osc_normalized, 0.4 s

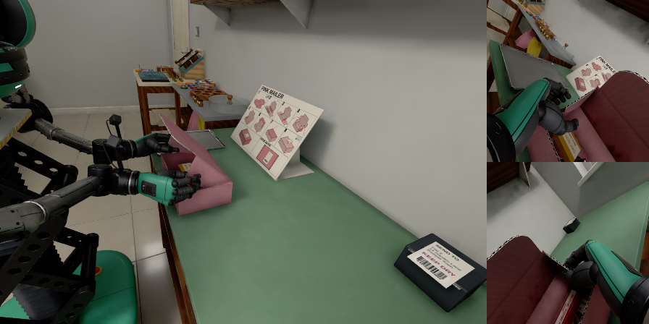R 447 -186 116, 93 32 -16, 33 -94 2, 0, tips 15 42 123, 19 55 126, 4 55 125, -12 51 121, -18 49 108. L 447 38 106, 92 -34 -18, -34 -94 0, 47, tips 15 -16 124, 21 -78 126, 4 -78 125, -12 -78 121, -27 -80 109. Base. Camera 312 -688 457, 43 76 -49, 89 -44 9

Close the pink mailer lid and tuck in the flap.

[0.000, 0.000, 0.000, 0.000, 0.000, 0.000, 1.00, 0.007, 0.003, -0.002, 0.000, 0.000, 0.000, 0.000, 0.000, 0.000, 0.000, 0.000, 0.000, -0.007, 0.002, -0.001, -0.264, 0.207, 0.177, 0.000, -0.002, 0.024, 0.03, 0.000, 0.000, 0.000, 0.000, 0.000, 0.000, 0.000, 0.000, 0.000, 0.000, 0.000, 0.000, 0.000, 0.000, 0.000, 0.000, 0.000, 0.000]
